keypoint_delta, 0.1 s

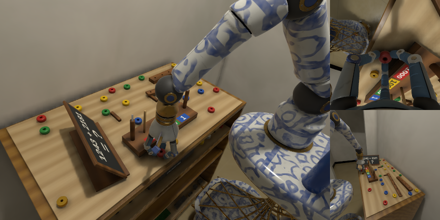R 40 544 430, 0 100 0, -71 0 70, 26, tips 0 -21 146, 18 11 146, -17 10 146. Base. Camera 570, 6 64 76, 100 -10 0

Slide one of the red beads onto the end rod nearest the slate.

R499484500489501511510501490t500509496i488493494m512494494 B500500500
